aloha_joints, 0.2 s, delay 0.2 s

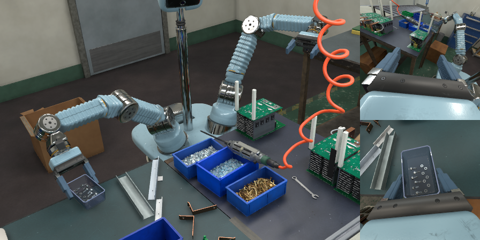R joints 37 31 -54 42 70 89 99, 460 -706 824, 74 11 -66, 14 -99 0, 78. L joints -42 -17 -59 90 44 91 94, 385 314 967, 33 -92 -22, -94 -35 3, 94. Torso joints 248. Camera 1436 -921 1594, -74 44 -51, 55 83 -7
[-0.737, -0.295, -1.037, 1.563, 0.764, 1.584, 1.636, 1.00, 0.637, 0.541, -0.942, 0.739, 1.225, 1.553, 1.726, 0.82, 0.248]

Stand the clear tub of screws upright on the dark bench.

[-0.737, -0.295, -1.037, 1.564, 0.764, 1.584, 1.635, 1.00, 0.454, 0.469, -0.991, 0.761, 1.165, 1.680, 1.698, 0.79, 0.248]
